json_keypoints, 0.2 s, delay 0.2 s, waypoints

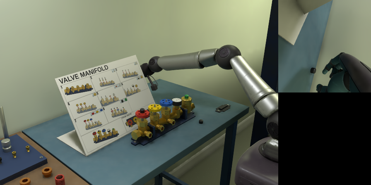R 862 -8 54, 66 -27 -70, 40 92 2, 16, tips 15 25 125, 15 68 125, 6 44 74, -10 40 66, -21 39 60. Base. Camera -217 966 632, 65 -65 -38, -71 -70 -1
{"arm": {"points": [782.2, 24.2, 138.0, 854.4, -24.7, 53.7, 868.7, 8.3, 54.5], "thumb": [15.1, 25.0, 124.6], "index": [15.4, 68.4, 125.1], "middle": [6.2, 43.7, 74.3], "ring": [-9.8, 40.1, 65.7], "little": [-20.9, 38.9, 59.6]}, "base": [0.0, 0.0, 0.000]}

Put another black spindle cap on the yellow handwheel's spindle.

{"arm": {"points": [801.1, 43.5, 121.4, 880.9, -5.3, 44.1, 893.4, 28.3, 44.1], "thumb": [15.3, 25.1, 124.8], "index": [15.2, 68.9, 125.2], "middle": [6.1, 44.0, 74.6], "ring": [-9.9, 40.0, 65.8], "little": [-20.6, 38.9, 59.7]}, "base": [0.3, 0.1, 0.000]}
